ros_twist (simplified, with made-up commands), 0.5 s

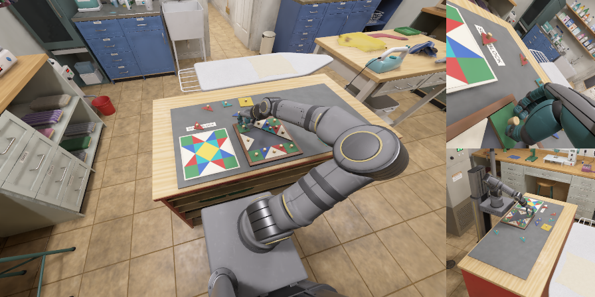R 485 -82 42, 3 1 -100, 94 34 3, 21, tips 13 23 104, 18 57 105, 3 56 105. Base. Head -14 54. Camera 10 140 574, 56 -14 -81, -25 -97 0

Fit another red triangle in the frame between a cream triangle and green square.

twist: {linear: {x: 0.018, y: 0.013, z: 0.040}, angular: {x: 0.00, y: 0.00, z: 0.00}}
gripper: {position: 0.021}
thumb: {thumb_x: 0.000, thumb_y: 0.002, thumb_z: 0.001}
index: {index_x: 0.000, index_y: -0.002, index_z: 0.000}
middle: {middle_x: 0.000, middle_y: 0.000, middle_z: 0.000}
cmd_vel: {linear: {x: 0.000, y: 0.000}, angular: {z: 0.000}}
head: {pan: 0.00, tilt: 0.00}
